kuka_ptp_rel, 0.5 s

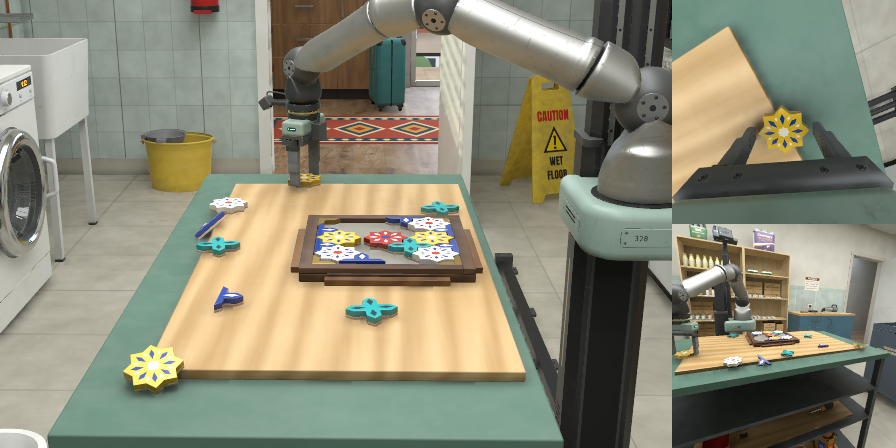R joints 101 62 -32 63 32 63 -22, -263 -596 33, 0 0 -100, -93 36 0, 81. Torso joints 510. Camera 1588 -478 529, -95 -3 -31, -3 100 -1

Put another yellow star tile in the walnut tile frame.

PTP_REL {A1 -0.43, A2 -1.58, A3 -0.15, A4 0.72, A5 -0.60, A6 0.78, A7 -0.46}
GRIP(61.6)
